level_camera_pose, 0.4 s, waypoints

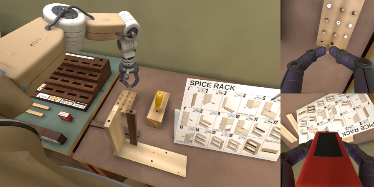R 347 171 211, 12 97 22, -80 -3 60, 34, tips 0 -26 145, 0 25 146. L -54 499 506, 0 100 1, -100 0 3, 3, tips 0 11 146, 0 -9 146. Base. Camera 616, 0 74 67, 100 0 0
R587543303512597522420497560034t500500500i500500500 L487625377500600501400500503003t500500500i500500500 B500500500

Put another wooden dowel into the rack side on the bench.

R587543303512597522420497560020t500540480i500448465 L501598348500600500400500503000t500494497i500510496
